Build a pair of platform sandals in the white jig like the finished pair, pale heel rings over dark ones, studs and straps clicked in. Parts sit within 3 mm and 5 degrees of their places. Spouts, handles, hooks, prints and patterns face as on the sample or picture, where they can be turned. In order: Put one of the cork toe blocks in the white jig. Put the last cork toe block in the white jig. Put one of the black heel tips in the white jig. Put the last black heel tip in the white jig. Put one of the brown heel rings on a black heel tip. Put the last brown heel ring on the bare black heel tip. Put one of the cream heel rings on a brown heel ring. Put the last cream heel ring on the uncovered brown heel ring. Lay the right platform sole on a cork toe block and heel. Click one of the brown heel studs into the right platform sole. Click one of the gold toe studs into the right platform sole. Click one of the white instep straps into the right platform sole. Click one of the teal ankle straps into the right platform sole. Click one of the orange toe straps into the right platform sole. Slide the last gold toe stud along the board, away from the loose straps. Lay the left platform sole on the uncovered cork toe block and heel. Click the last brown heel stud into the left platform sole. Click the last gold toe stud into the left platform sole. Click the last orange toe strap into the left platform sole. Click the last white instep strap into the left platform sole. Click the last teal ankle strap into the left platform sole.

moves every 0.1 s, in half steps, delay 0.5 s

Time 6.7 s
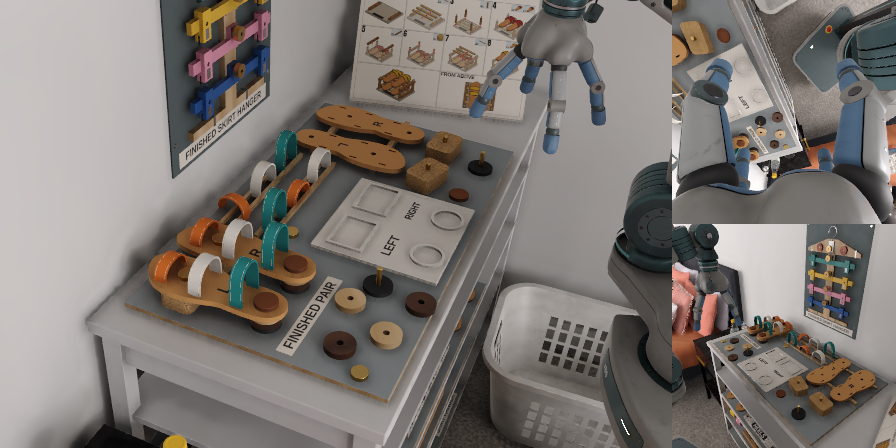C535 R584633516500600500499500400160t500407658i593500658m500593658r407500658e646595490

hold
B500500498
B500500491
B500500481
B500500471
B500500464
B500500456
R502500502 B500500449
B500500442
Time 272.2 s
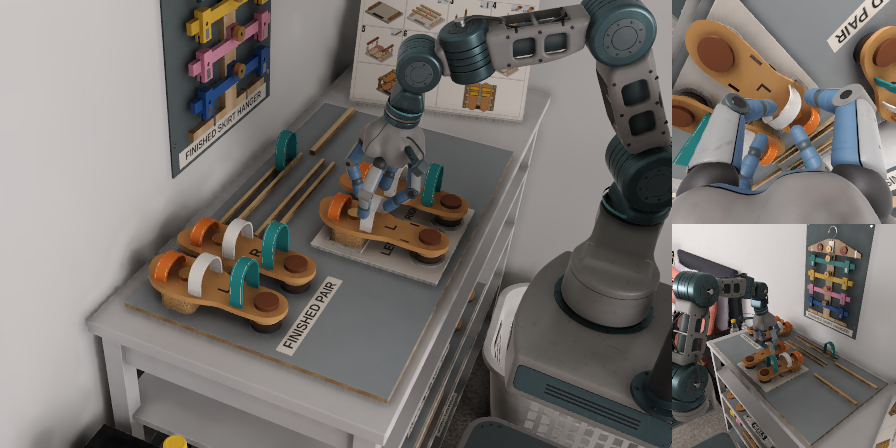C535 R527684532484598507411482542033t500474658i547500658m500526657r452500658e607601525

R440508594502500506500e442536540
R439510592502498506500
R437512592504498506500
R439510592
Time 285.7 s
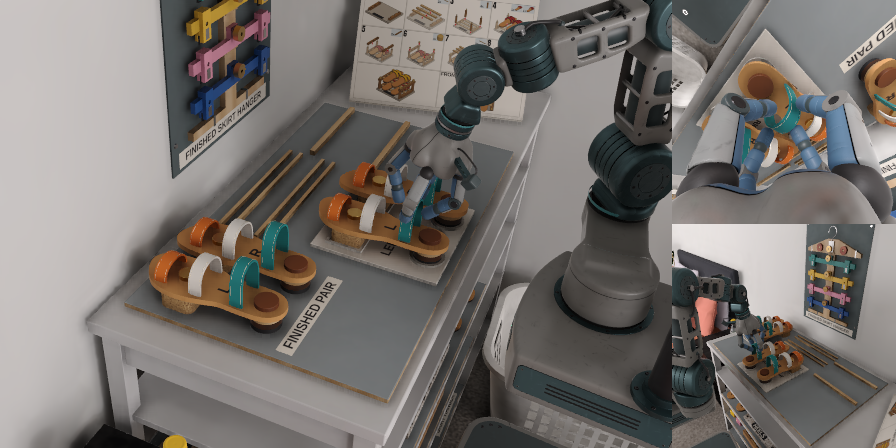C535 R544683524476597511412474540033t500474657i536500660m500526658r464500660e626594527

hold
hold
R500482500r499500500
R500460500
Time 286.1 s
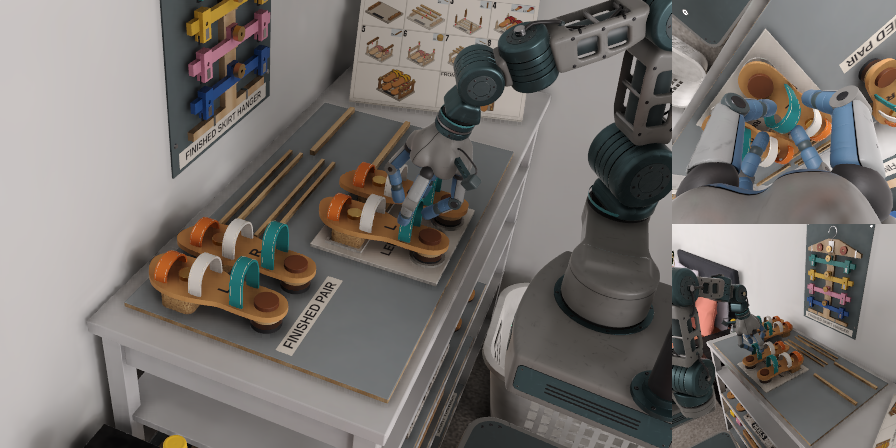C535 R544683524476597511412474540034t500474657i545500658m500526658r455500658e626594527

R502432498
R506412498
R514406495
R519412491e518500505
R519430491
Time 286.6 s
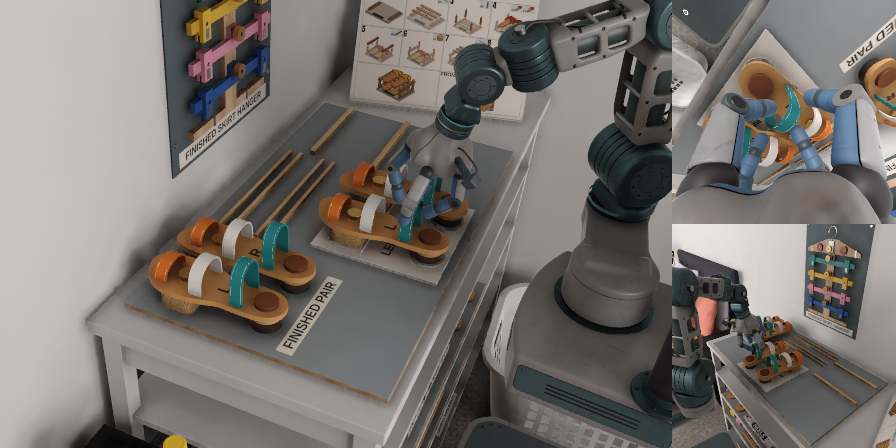C535 R544682524476597511412474540034t500474657i547500658m500526658r453500658e626594527

R516454493
R508478496
hold
hold
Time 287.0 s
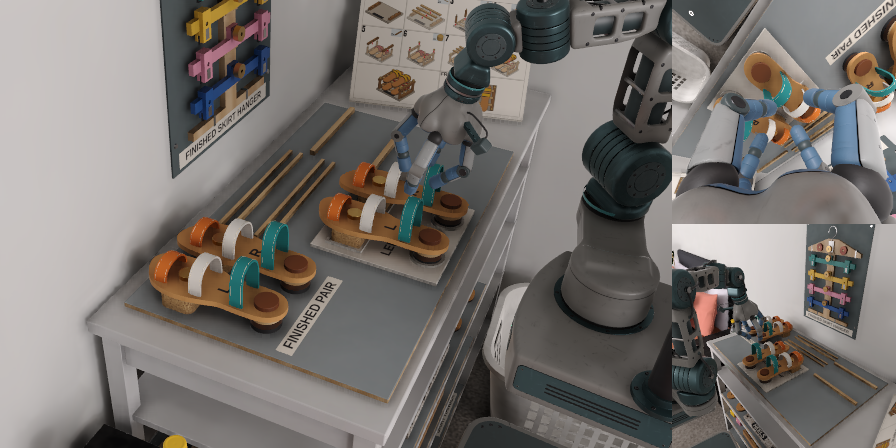C535 R546662524476596511412474540034t500474657i547500658m500527658r453500658e632594529

hold
hold
hold
hold
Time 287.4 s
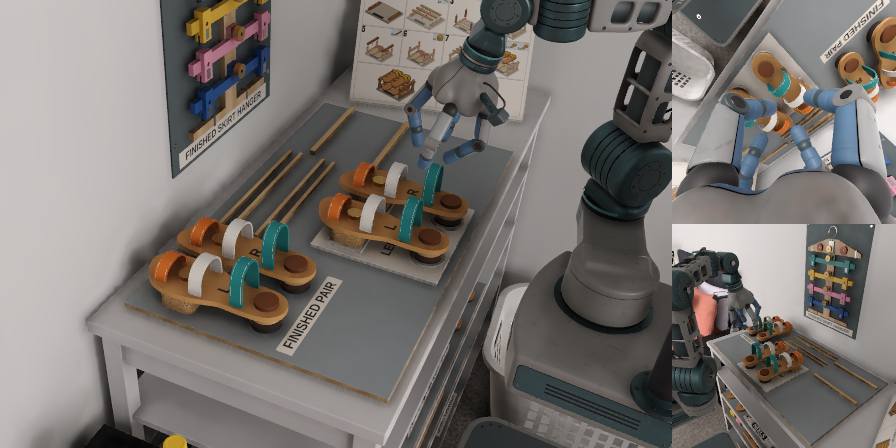C535 R548654522476596511412474540034t500474657i547500658m500527658r453500658e632594530

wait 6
R500500500498500500500
hold
hold
hold
hold
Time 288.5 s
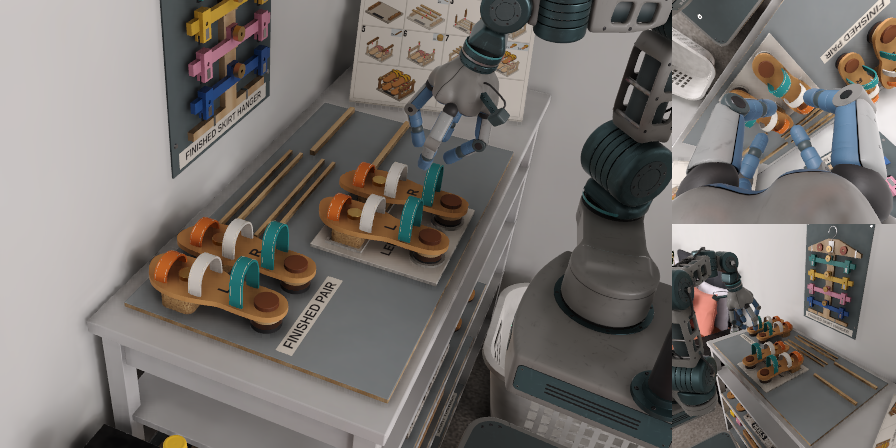C535 R548654522476597511412474540034t500474657i547500658m500527658r453500658e632594529

hold
hold
hold
hold
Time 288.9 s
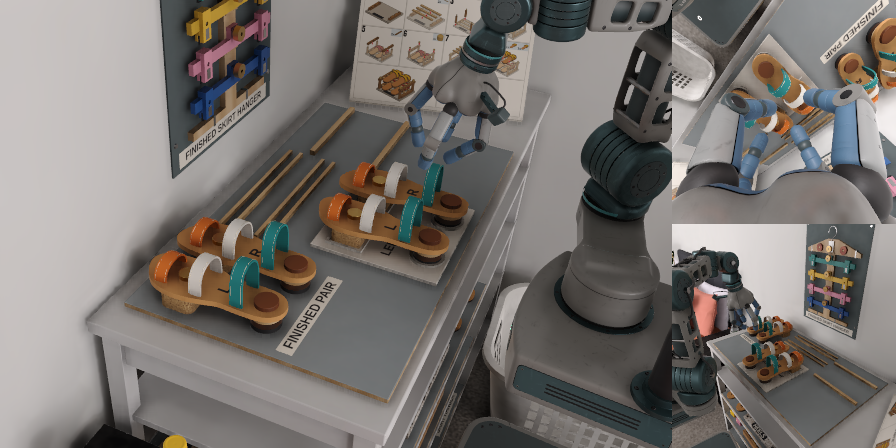C535 R548654522476597510412474540034t500474657i547500658m500527658r453500658e632594530

done
